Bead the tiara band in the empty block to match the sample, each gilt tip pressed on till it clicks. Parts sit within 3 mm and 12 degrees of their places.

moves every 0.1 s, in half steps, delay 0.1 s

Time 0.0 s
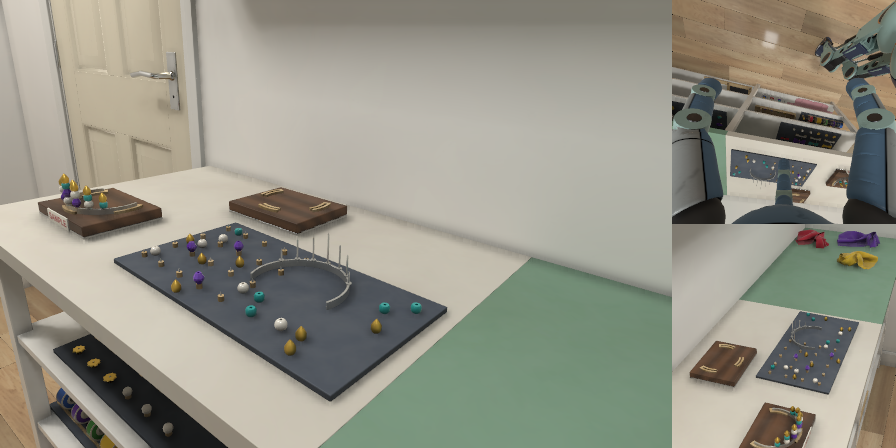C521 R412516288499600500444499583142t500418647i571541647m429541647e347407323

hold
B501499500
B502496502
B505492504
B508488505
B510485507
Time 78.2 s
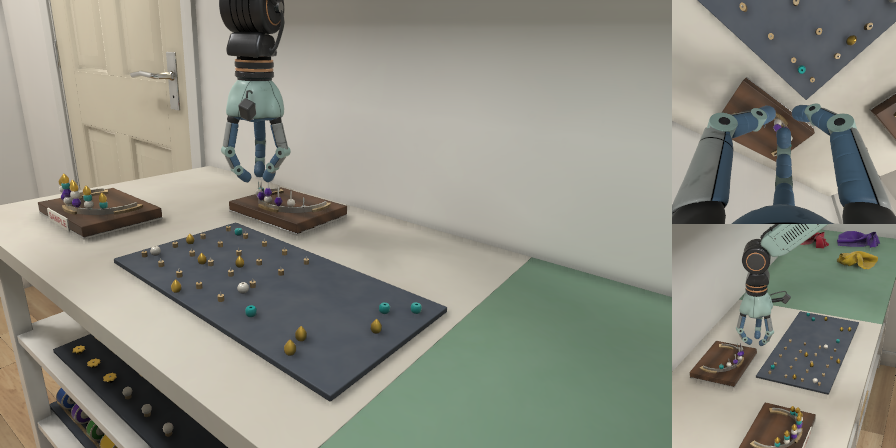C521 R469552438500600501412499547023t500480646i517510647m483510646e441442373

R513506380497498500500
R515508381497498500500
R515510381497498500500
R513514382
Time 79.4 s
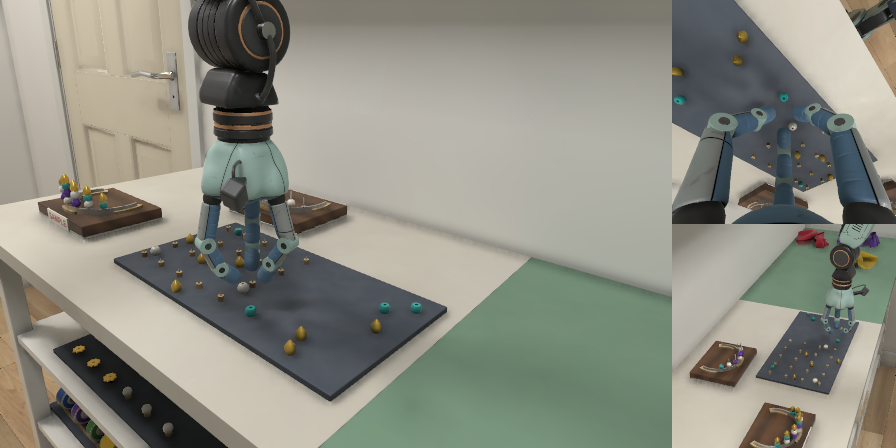C521 R477562371500600500410500544023t500480646i517510647m483510646e449421344

R501510493
hold
hold
hold
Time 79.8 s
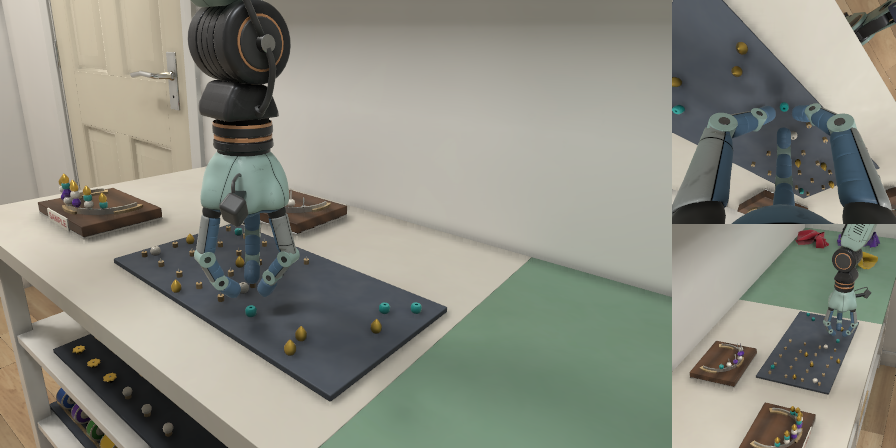C521 R477564369500600500410500544023t500480646i517510647m483510646e450422344

R500512503
R500524503
R500528503
R500526500
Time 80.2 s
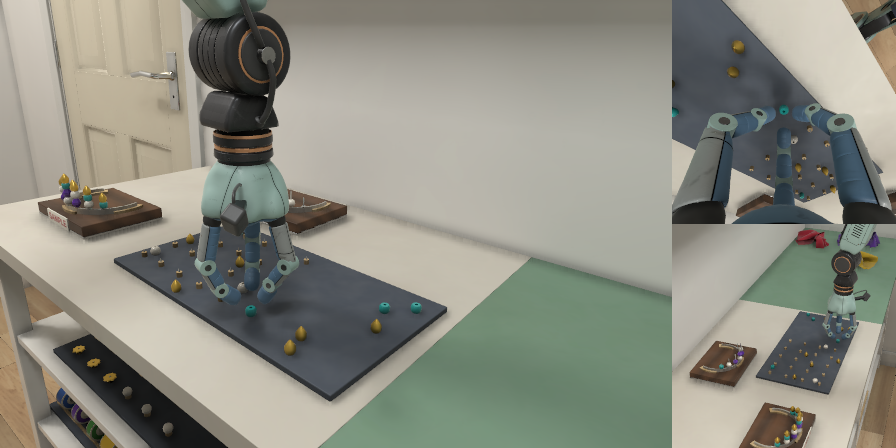C521 R477568369500600500410500544023t500480646i517510647m483510646e452424346

R500520500
R500516500
R500512500
R500508500
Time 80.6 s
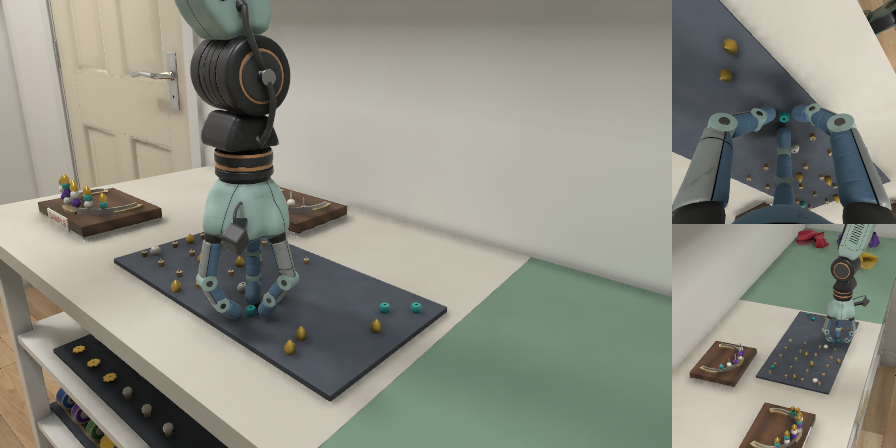C521 R477572369500600500410500544023t500480646i517510647m483510646e454427348

hold
Rt500504500i496498500m504498500
hold
Rt500504500i496498500m504498500
Rt500501500i498499499m502499499
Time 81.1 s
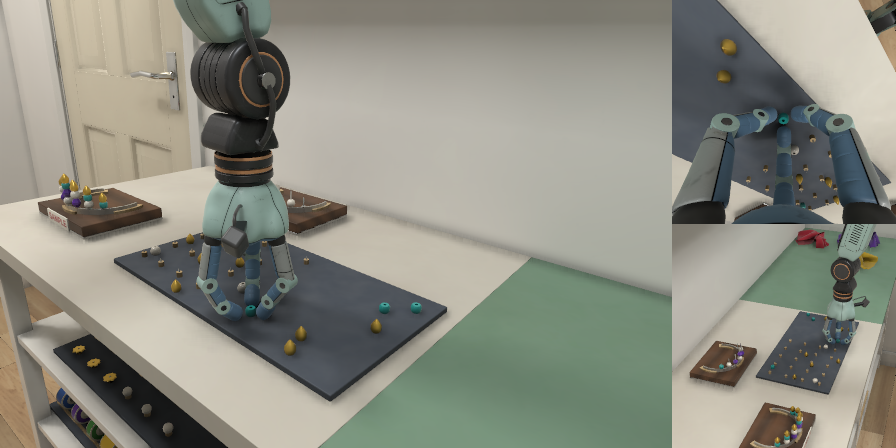C521 R477572369500600500410500544018t500483646i515508646m485509647e455427349

Rt500502499i496498498m504498498
Rt500502499m504498498
Rm503498499
hold
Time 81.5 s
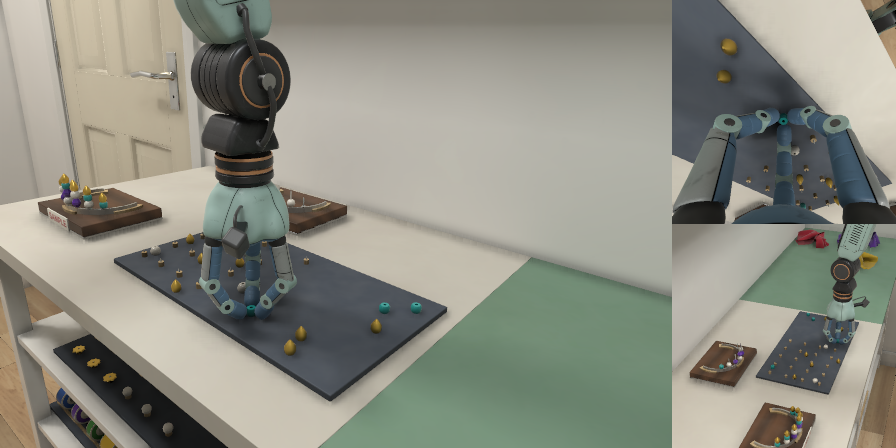C521 R477573369500600500410500544011t500485645i511506645m489507645e455428349

hold
hold
hold
R500486500
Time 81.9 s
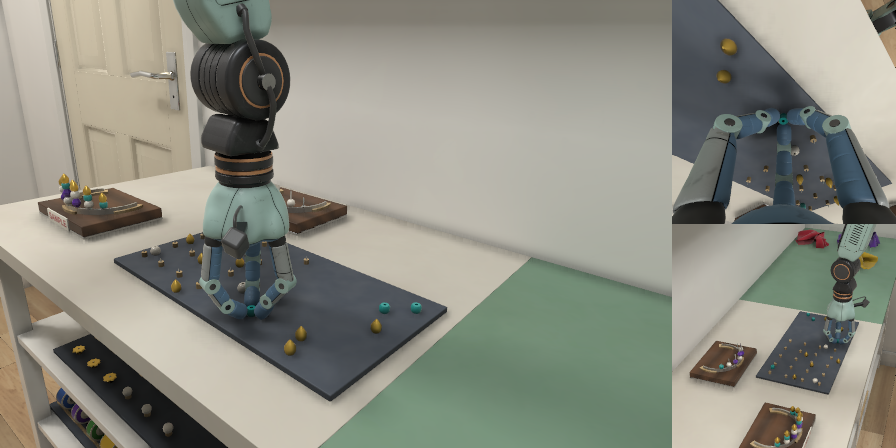C521 R477573369500600500410500544010t500486645i511506645m490506645e455428349

R500470506500498500500
R502460527500492500500
R507458554500488500500
R510462582499480501500
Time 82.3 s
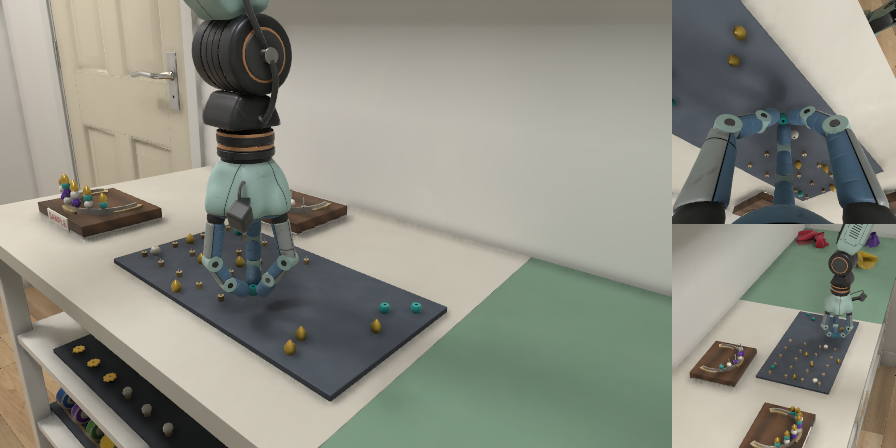C521 R477566373501600500409500541010t500486645i511506645m490506645e452424347

R513468604499476501500
R515474614501474501500
R515478620501470501500
R514482624500470500500
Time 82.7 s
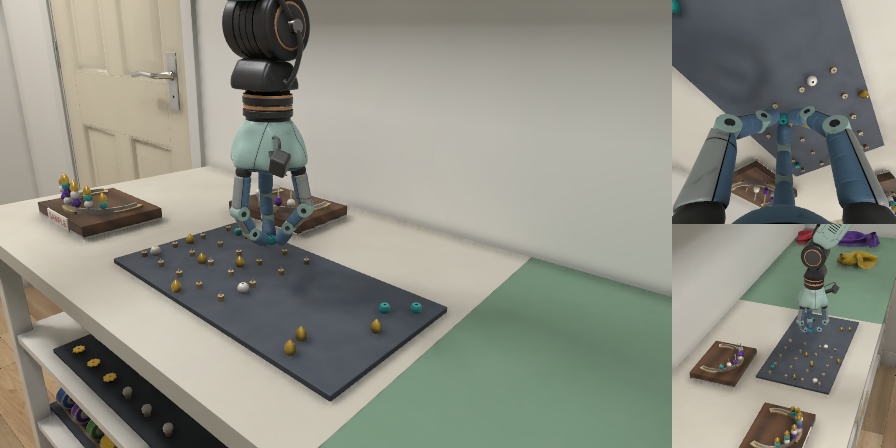C521 R480559396500600500403500523010t500486645i511506645m490506645e448426352

R514488624501470499500
R515490623503470500500i499499500
R517492621503472500500
R517496621501472499500
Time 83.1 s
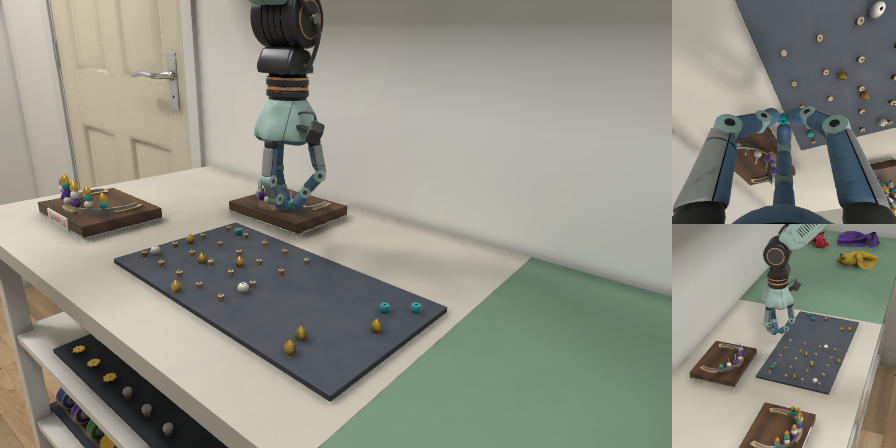C521 R484556423500600499400500500010t500486645i511506645m490506645e449437364

R514500616501472499500
R512506597503476500500
R511510578503482500500
R508520547503490500500
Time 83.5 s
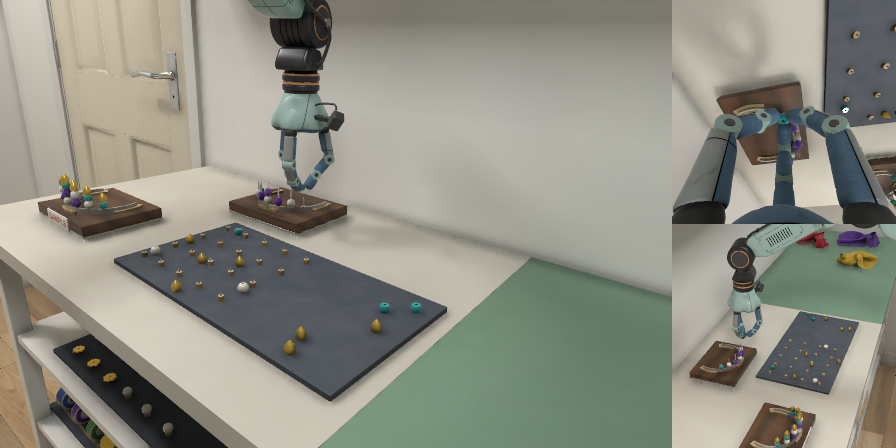C521 R486557447500600499402500481010t500486645i511506645m490506645e450455376

R503528520
R501518504
R501506501501500499500i498499499
R500500500
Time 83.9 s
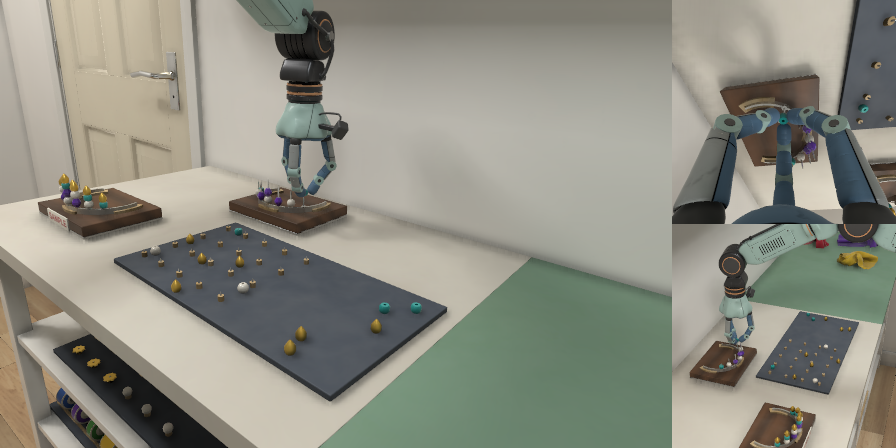C521 R487561451500600500402500478010t500486645i511506645m490506645e450464380

hold
R500500500
R500502500
R499506499
R499508499
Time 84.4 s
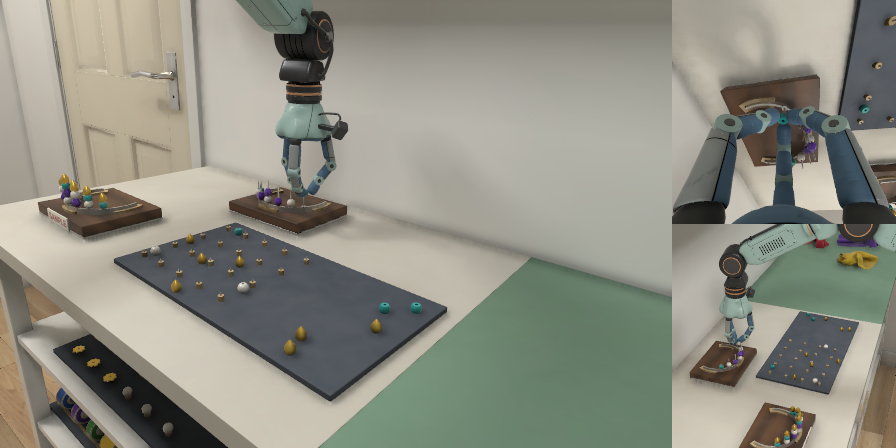C521 R487561451500600500403500478010t500486645i511506645m489506645e450463380

R500508500
R500510500
R500510500
R500510500
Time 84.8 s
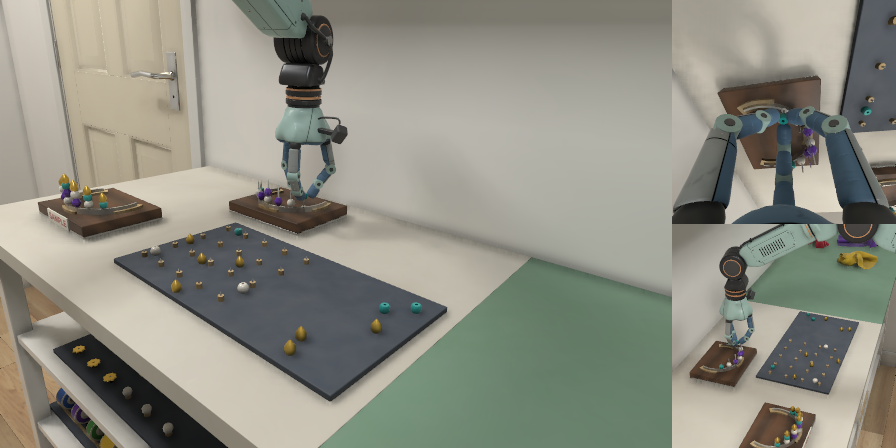C521 R487563451500600500403500478010t500486645i511506645m489506645e450464380

R500510500
R500510500
R500508500i499500500
Rm501500500
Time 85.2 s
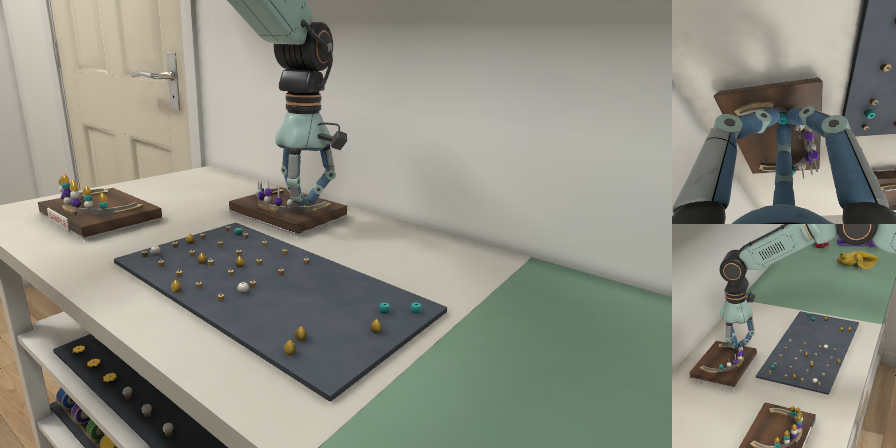C521 R487565451500600500403500478010t500486645i511506645m489506645e451465380

Rt500499500i501500500m499501500
R500500500t500498500i502501500m498501500
hold
Ri502501500m498501500
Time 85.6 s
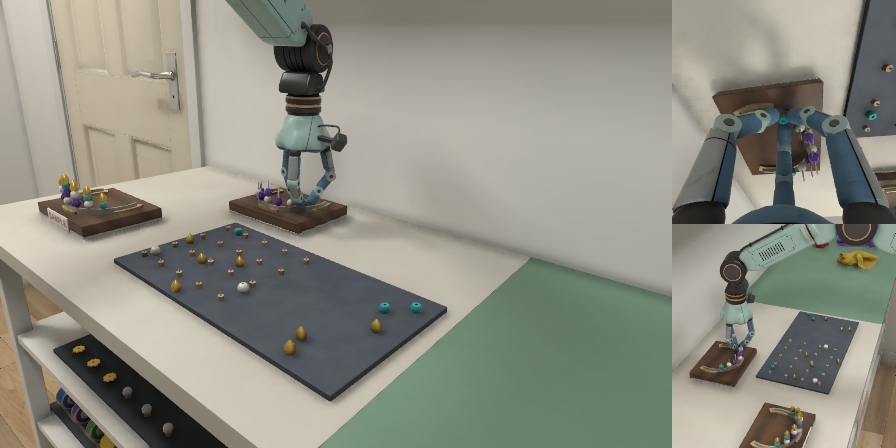C521 R487566451500600500403500478012t500485646i512506645m489507645e451466380

Rt500499501i502501501m497501501
R500498500t500499501i502502501m497501501
R500484500t500499501m498501501
R500466497t500498500i503502500m497502500
R495456482t500498500i503501500m498502500
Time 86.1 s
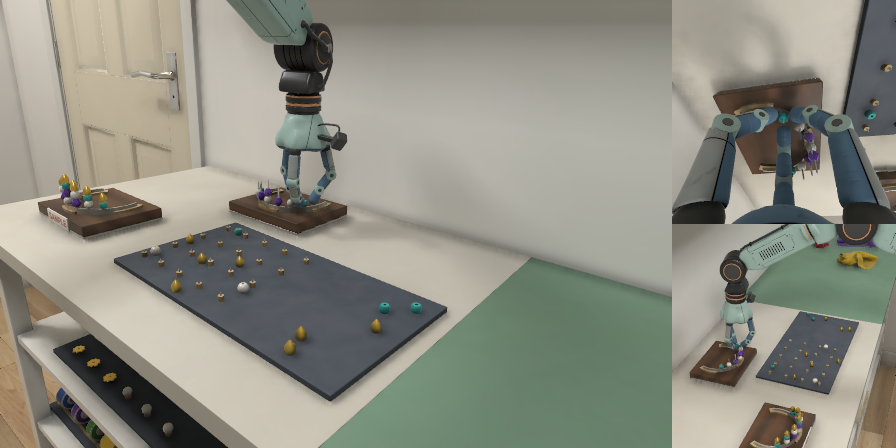C521 R487564451500600500403500478018t500483646i514508646m485508646e451465380

R492458459499502501500
R484470427499506501500
R478486399500508500500
R475496382500508500500
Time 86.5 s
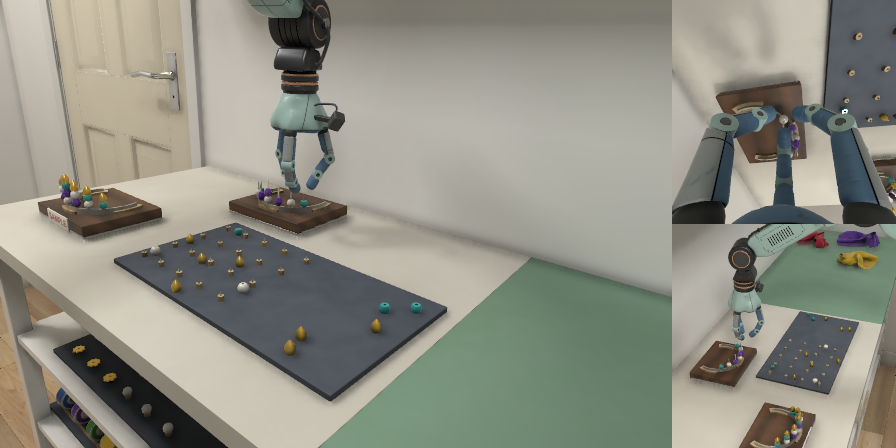C521 R485556442500600500402500480023t500481646i517509646m483510646e449451374

R473502375499508501500
R473506375497508500500
R473510375497508500500
R473514377499508501500
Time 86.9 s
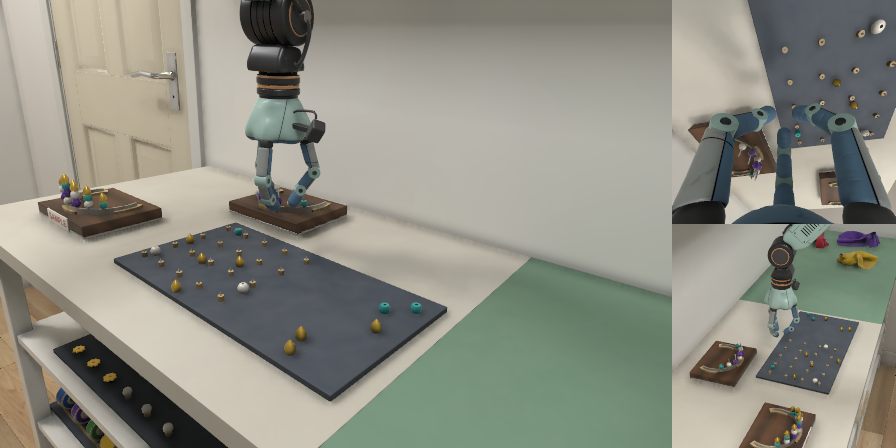C521 R480556416500600501401501486023t500481646i517509646m483510646e447433361

R475518385499506501500
R478522399497506500500
R483524420497506500500
R489526448
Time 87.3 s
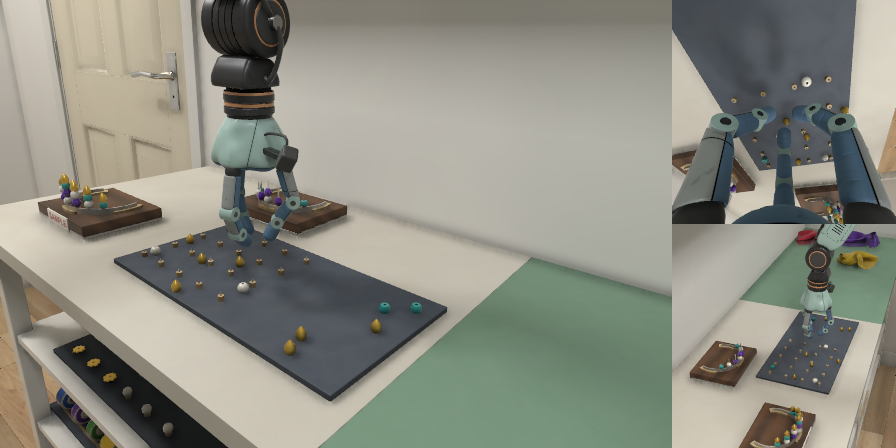C521 R474560391500600501400500491023t500481647i517509646m483510646e446424351

R494524469
R497516486
hold
hold
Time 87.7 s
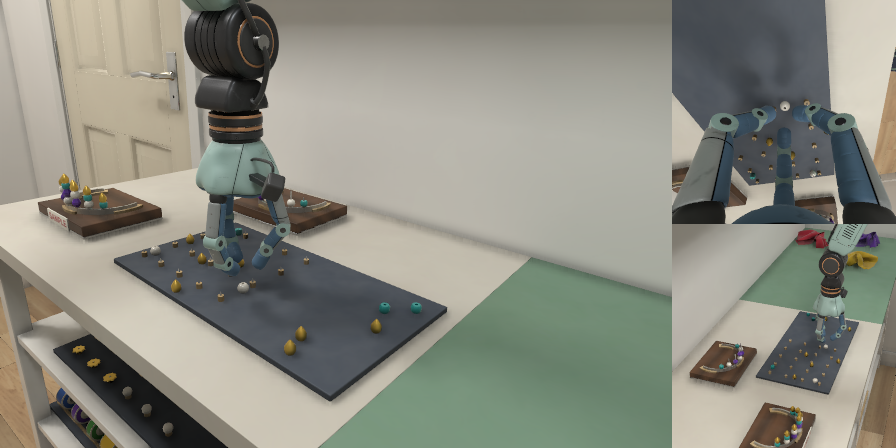C521 R472564383500600500400500493023t500481647i517509646m483510646e447424350

hold
R500512500
R500524500
R500528500
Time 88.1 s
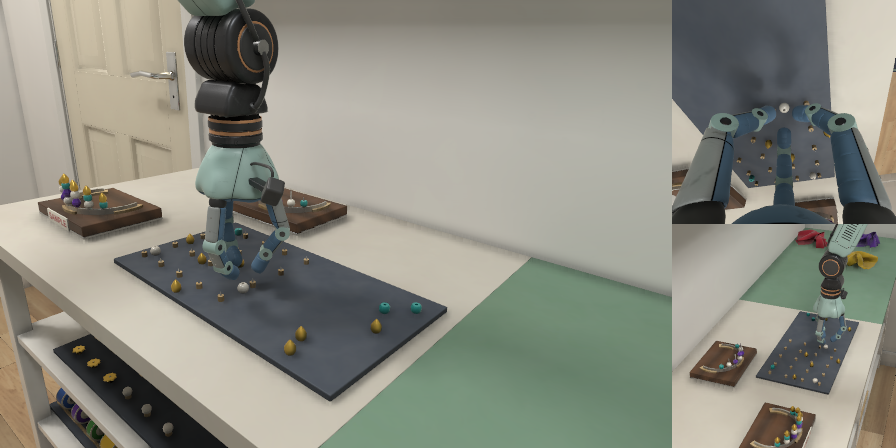C521 R472566382500600500400500493023t500481647i517509646m483510646e448425351

R500526500
R500522500
R500516500
R500510500
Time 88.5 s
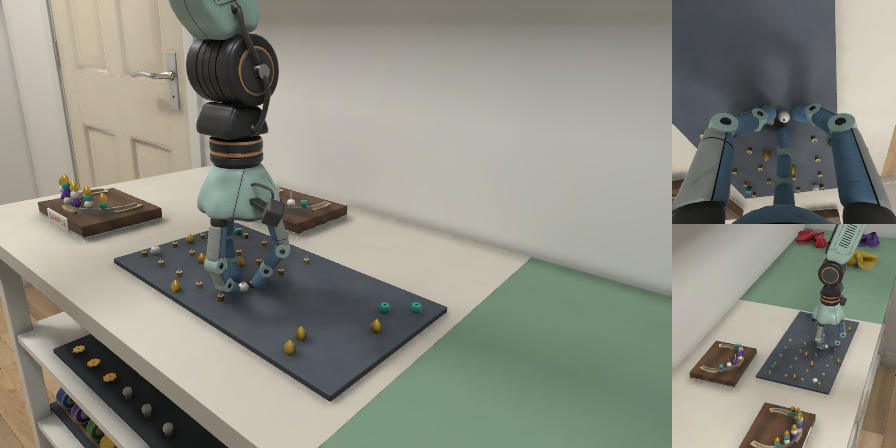C521 R472571383500600500400500493023t500481647i517509646m483510646e450429354

R500508500
hold
Ri500500501
Rt500504501i497498501m503498501
Rt500504500
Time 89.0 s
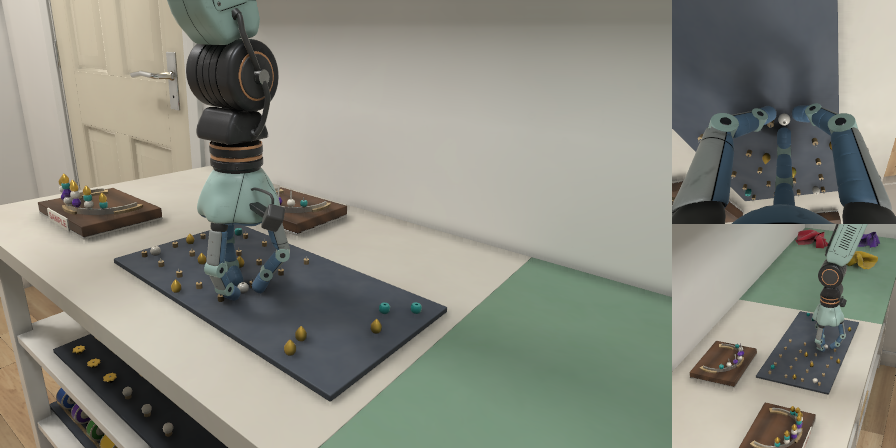C521 R472572382500600500400500493022t500481646i517509646m483510646e451430355

Rt500505500i496498500m504498500
Rt500506500i495497500m505497500
Rt500505500i495498500m505497500
Rt500505500i496498500m504497500
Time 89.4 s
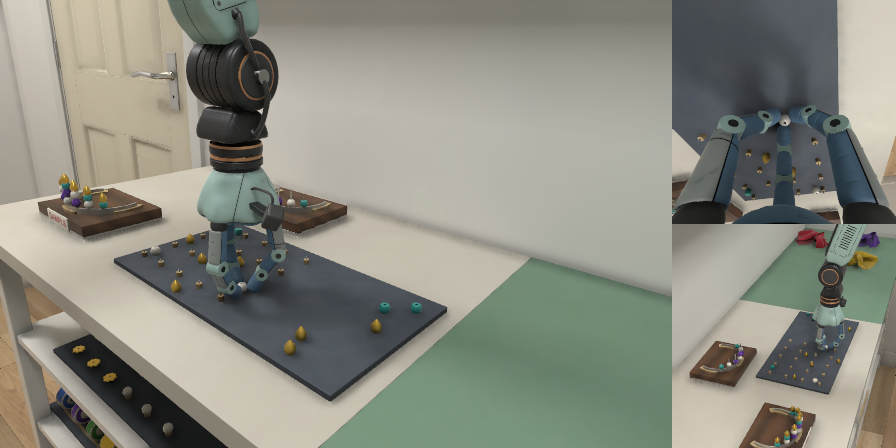C521 R472572383500600500400500493012t500487647i513507647m488508647e451429355

Rt500502498i497499498m503498498
Rt500505497i493496496m507496496
Rm507495495
Rm507496496
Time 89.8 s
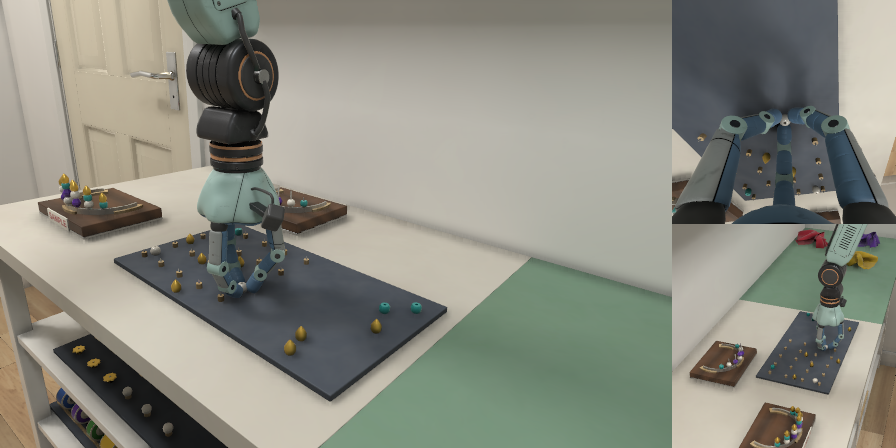C521 R472572383500600500400500493009t500489646i512507646m489507646e451429355

hold
hold
R500490500
R500474503
R498458517
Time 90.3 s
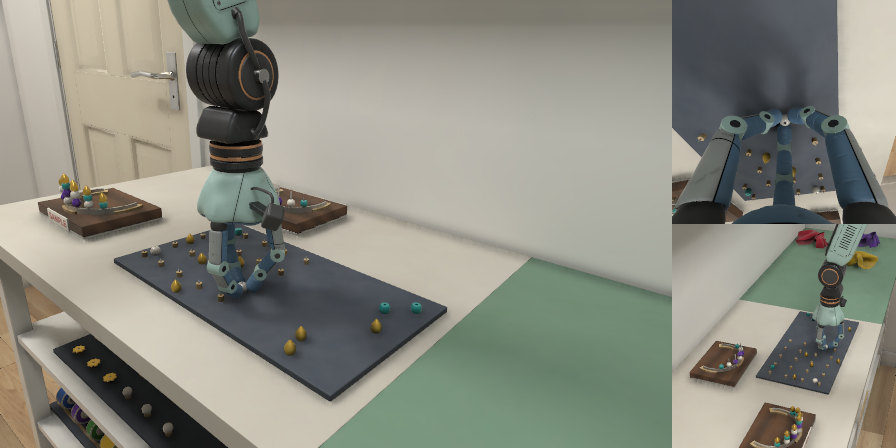C521 R472572383500600500400500493009t500489647i512506646m489507646e450429354

R497452538500496500500
R496452568500492500500
R495458592500488500500
R494466605500488500500
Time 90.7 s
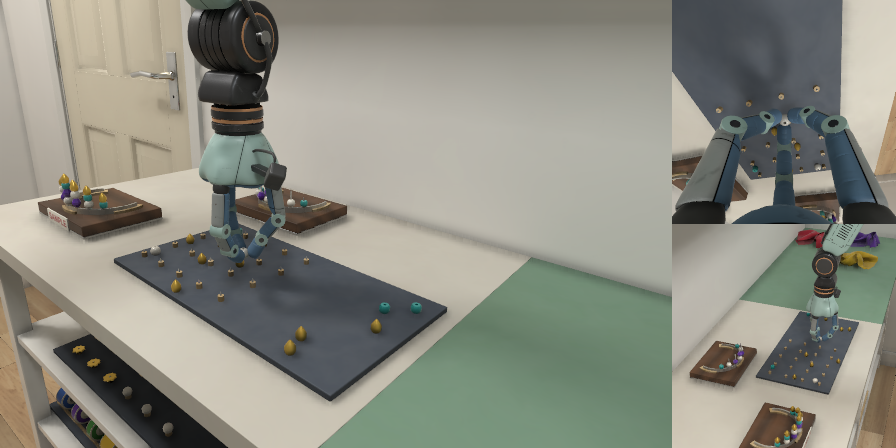C521 R472562391500600500401500490009t500488647i512506646m489507646e445425353

R494474610500486500500
R494478616501486501500
R492482618501486501500
R492484615500486500500
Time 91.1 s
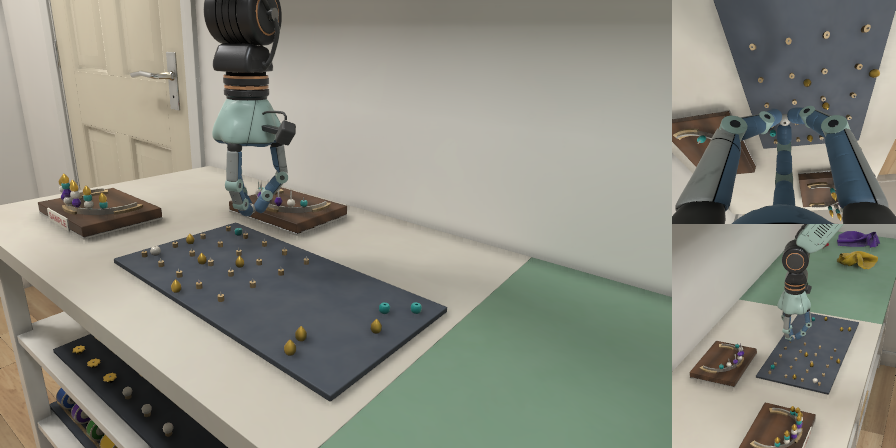C521 R470555415500600500402500479009t500488647i512506646m489507646e442430361

R492488618500486500500
R494492616503486500500
R495496609503488500500
R495500592503490500500
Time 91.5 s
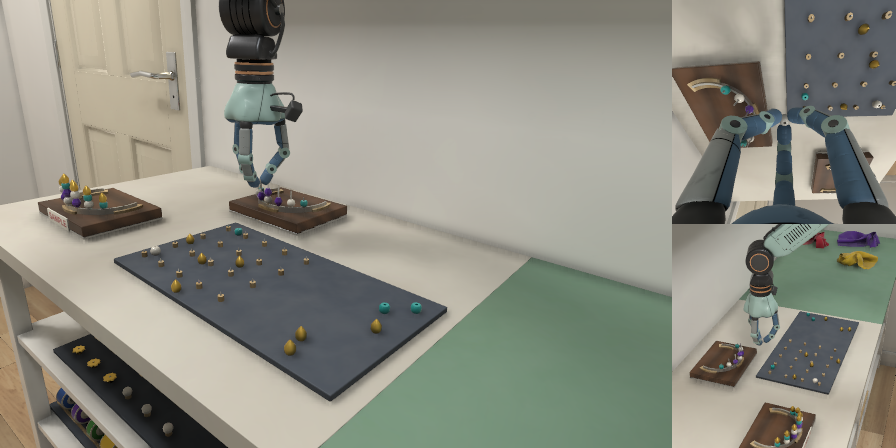C521 R469553441500600499405500469009t500488647i512506646m489507646e441443373

R494508575503492500500
R498516548501494499500
R499520524
R500512508
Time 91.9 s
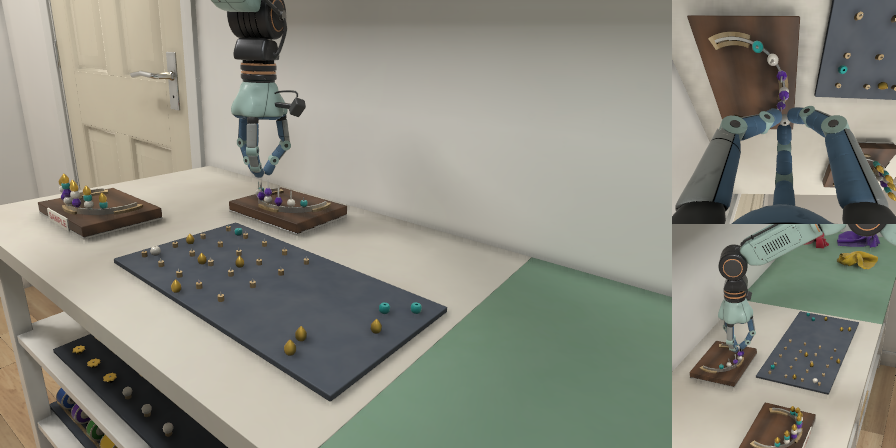C521 R468554457500600499407500463009t500488647i512506646m489507646e440457382

R499504501501500501500
R500500500
hold
hold
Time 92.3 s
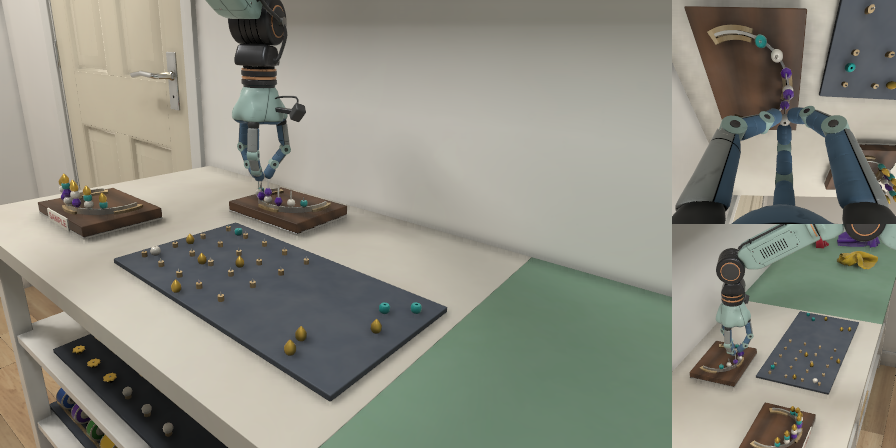C521 R467556458500600500407500463009t500488647i512506646m489507646e440459383

R499502499
R497506500t500505497m505496497
R497508500
R499510501
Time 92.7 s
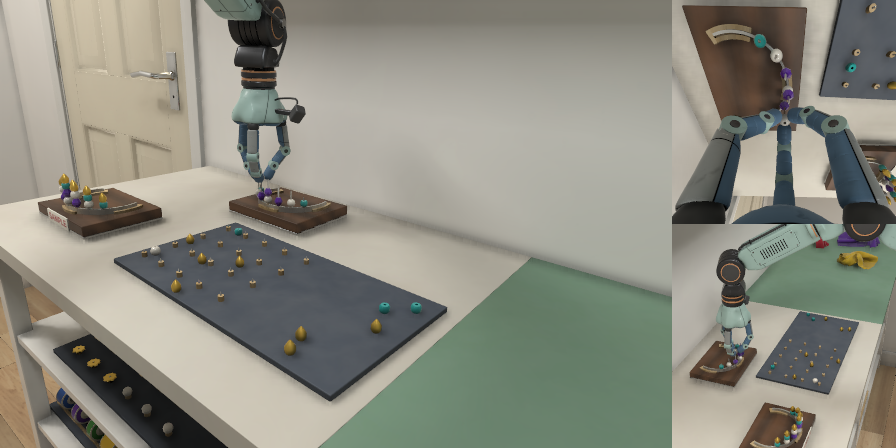C521 R467557458500600500407500463009t500489646i512506646m489507646e440459383

R500510500
R500512500
R500512500
R500512500
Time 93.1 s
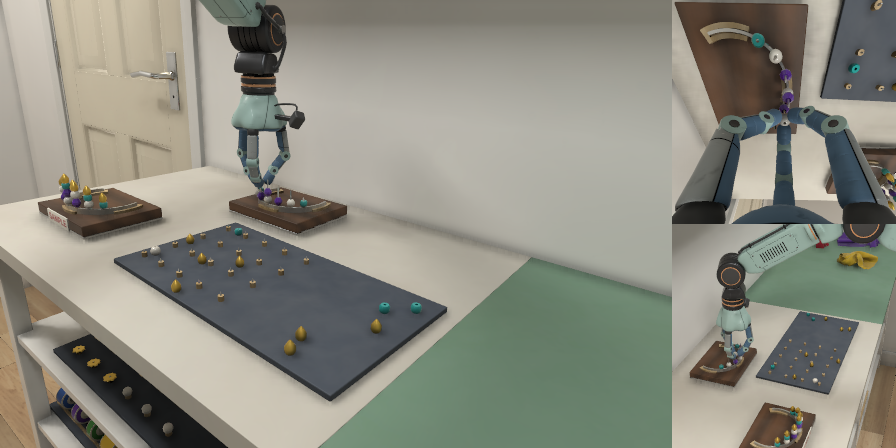C521 R467559458500600500407500463009t500489646i512506646m489506646e440460383

R500512500
R500512500t500504499i495497498m505498498
Rt500501499i498499499m502499499
Rt500499500i501501500m499500500
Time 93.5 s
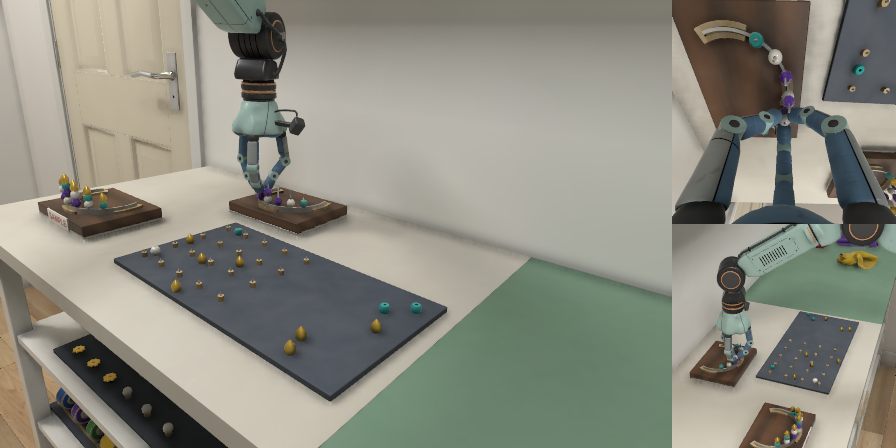C521 R467562458500600500407500463010t500488646i512506646m489507646e441462384

Rt500497500i503502500m497501500
Rt500496500i503502500m497502500
hold
Rt500497500m498501500
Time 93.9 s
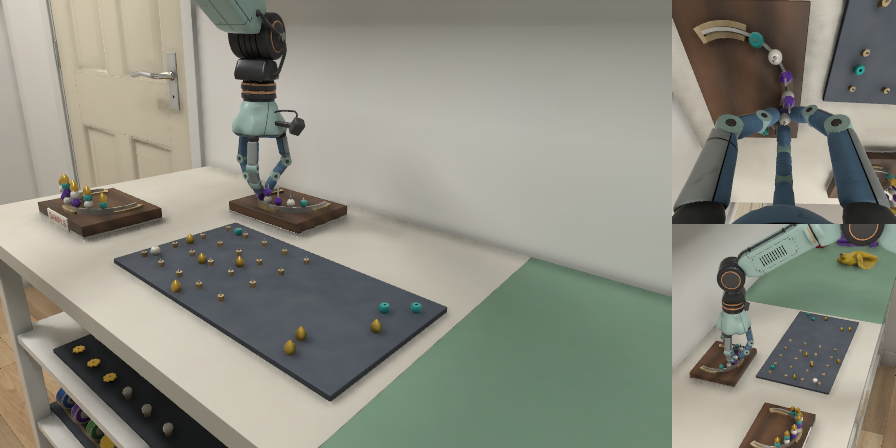C521 R467562458500600500407500463016t500485646i515508647m486508646e441462384

hold
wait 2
R500486500
R499470499t500498500i501501500m498501500
R491460489
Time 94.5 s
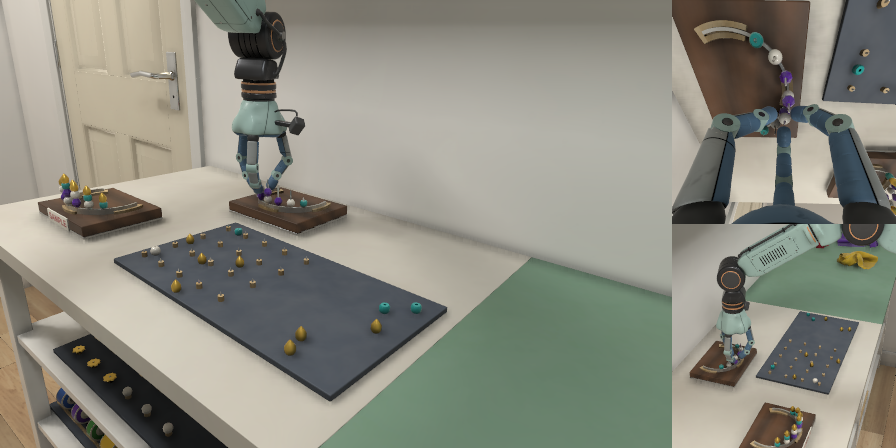C521 R467560458500600500407500463019t500482646i516509647m485509646e441461383

R483460475500498500500i501501500
R466470448
R453486425500498500500
R443498409500498500500
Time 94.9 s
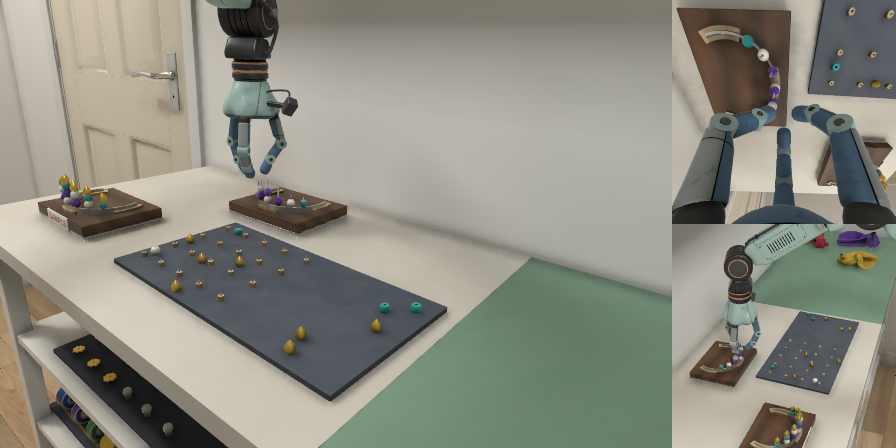C521 R463553452500600500407500462023t500481646i517509647m483510646e438450379

R439506405499496501500
R437512406
R437518404497498500500
R440522406497498500500
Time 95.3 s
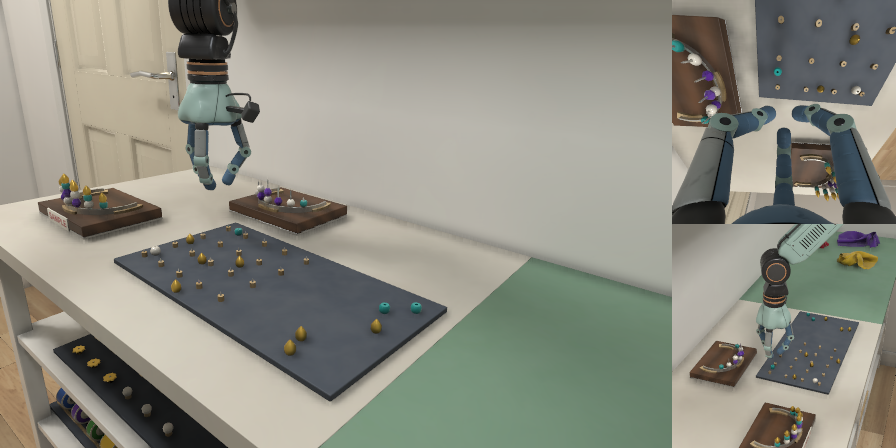C521 R450554432500600501408500460023t500481646i517510647m483510646e433433368

R446526418499496501500
R453530430
R465532447
R478530465
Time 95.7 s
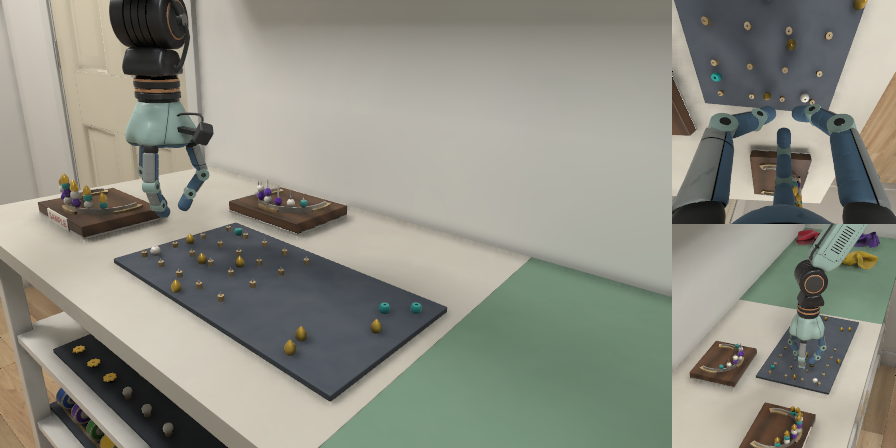C521 R439559414500600501409500458023t500481646i517510647m483510646e429426363

R488524483
R496516493
hold
hold
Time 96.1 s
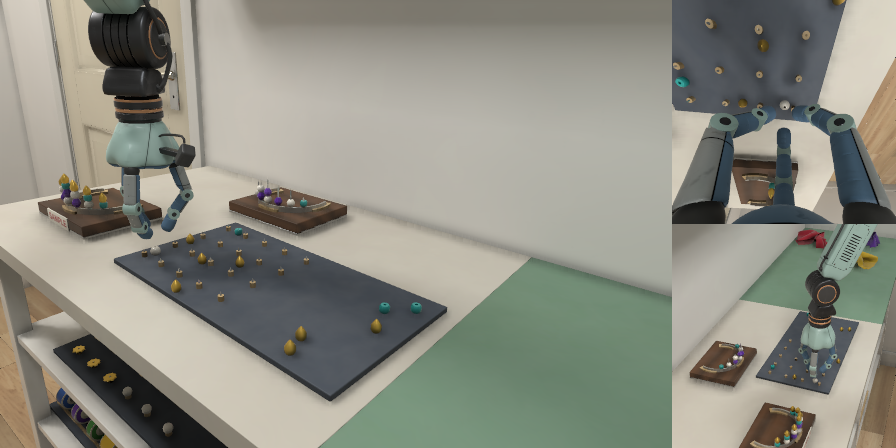C521 R435564409500600500409500458023t500481646i517510647m483510646e428427364

hold
R500512500
R501524499
R501528499
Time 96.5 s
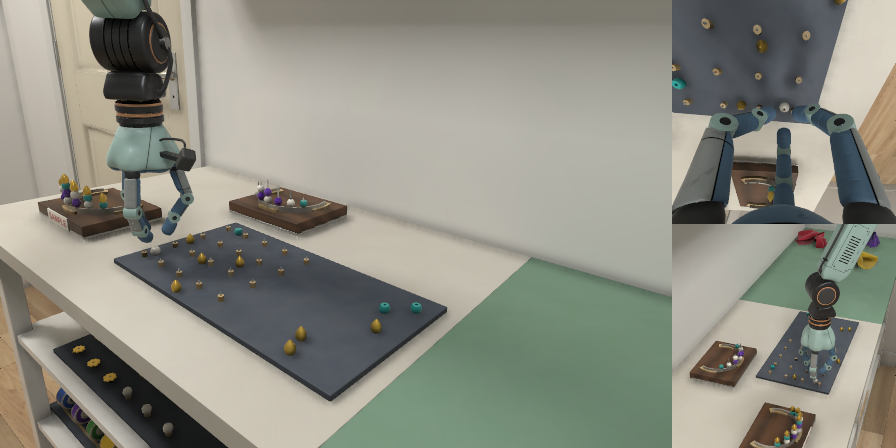C521 R435566409500600500409500458023t500481646i517510647m483510646e428427365

R501526499
R500522500
R500518500
R500512500
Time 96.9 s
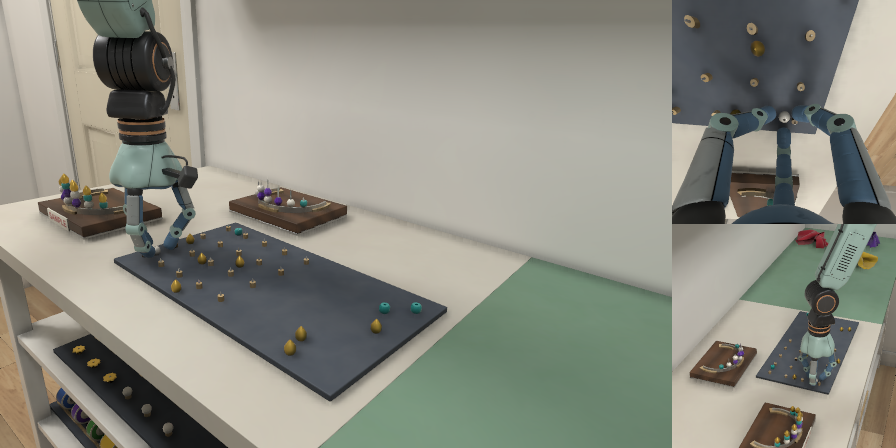C521 R435571409500600500409500458023t500481646i517510647m483510646e429431368

R500506500
R500504500
Rt500505500i496498500m504498500
hold
Rm504498500
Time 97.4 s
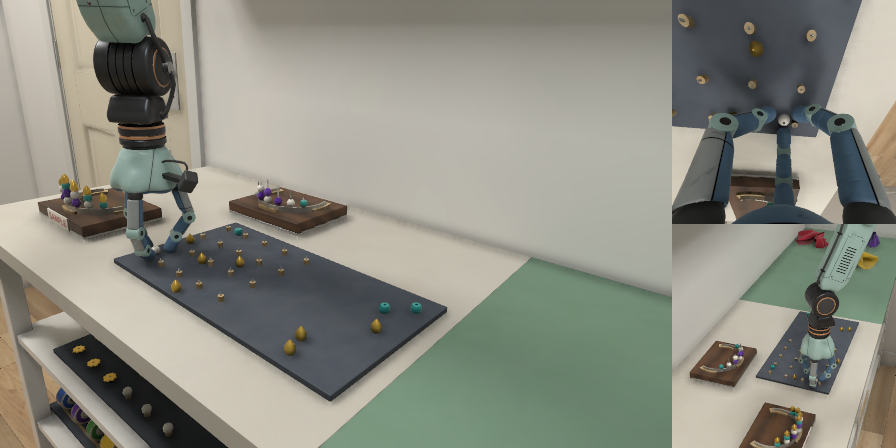C521 R435572409500600500409500458022t500482646i516509646m483509646e429432369

Rt500505500i496498500m504498500
R500504500500498500500i496498500m504498500
Rt500504500i496498500m504498500
R500504500t500501499i499499499m502499499
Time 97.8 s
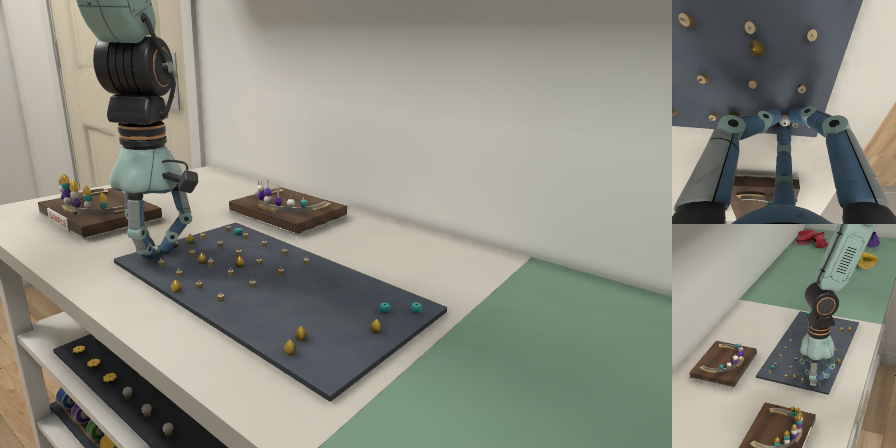C521 R436572409500600500409500458011t500487647i512507646m488507647e429432369

Rt500504498i495497497m506497497
Rt500505497i493496496m507496496
hold
Ri494496497
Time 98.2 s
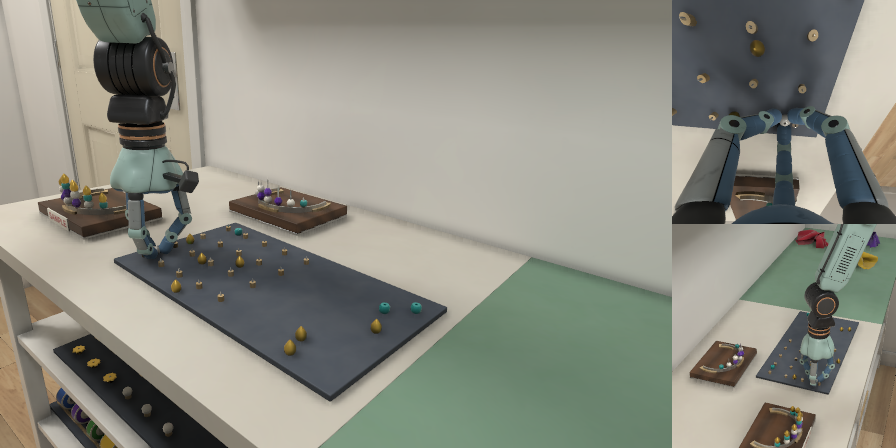C521 R436572409500600500409500458009t500488646i511507646m489507646e429432369

hold
hold
R500490500
R501474501500502500500
R510458510500508500500
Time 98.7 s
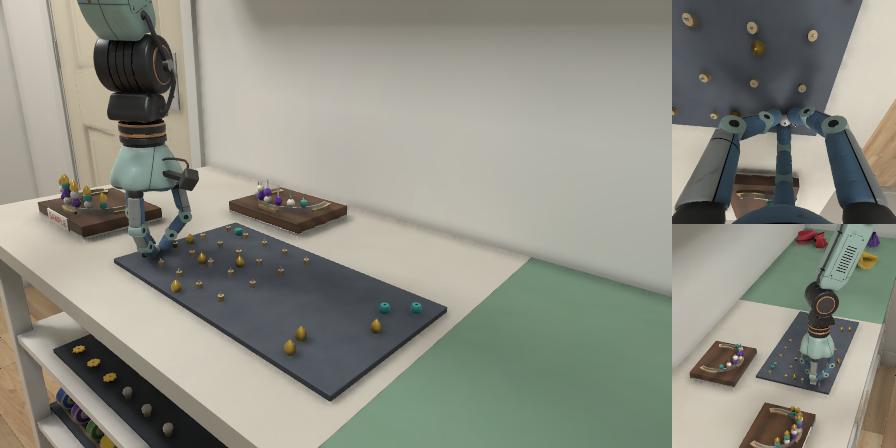C521 R436571409500600500409500458009t500488646i511507646m489506646e429432368

R523450522500518500500
R542448543500534500500
R558454561500548500500
R569462572500556500500
